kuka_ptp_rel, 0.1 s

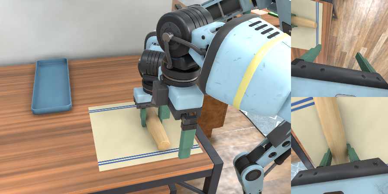R joints 84 26 -74 90 61 -89 148, 510 -121 16, 0 0 -100, 100 2 0, 44. L joints 111 32 -78 92 85 -99 59, 545 155 211, 0 0 -100, 0 100 0, 110. Torso joints 397. Base. Camera 712 556 572, -21 -81 -55, -97 24 3

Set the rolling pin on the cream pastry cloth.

R: PTP_REL {A1 -0.10, A2 0.06, A3 0.06, A4 0.00, A5 -0.03, A6 0.21, A7 -0.10}
R: GRIP(67.0)
